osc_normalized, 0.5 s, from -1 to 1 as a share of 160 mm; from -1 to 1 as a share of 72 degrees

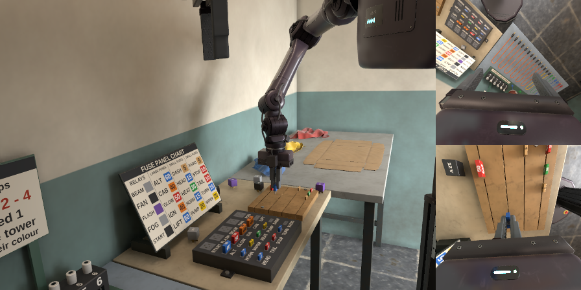R 233 -409 82, 0 0 -100, -80 61 0, 8. L 498 115 516, 0 0 -100, 0 100 0, 110. Base. Camera 578 645 498, -14 -96 -24, -99 16 -5

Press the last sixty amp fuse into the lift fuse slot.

[0.438, 0.556, 0.012, 0.000, 0.000, 0.000, 1.00, 0.002, 0.001, -0.001, 0.000, 0.000, 0.000, -1.00, 0.000, 0.000, 0.000]
